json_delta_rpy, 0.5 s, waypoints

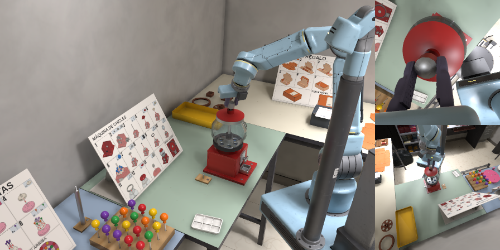R 427 207 316, 38 -4 -92, -12 -99 0, 28. Base. Camera -616 843 918, 80 -33 -50, -38 -92 0

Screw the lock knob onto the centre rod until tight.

{"arm": {"position": {"x": 0.6, "y": -1.2, "z": -3.1}, "rotation": {"roll": -0.1, "pitch": 0.1, "yaw": -0.4}, "grip": 0.01}, "base": {"forward": -0.1, "left": 0.2, "turn_left": 0.0}}
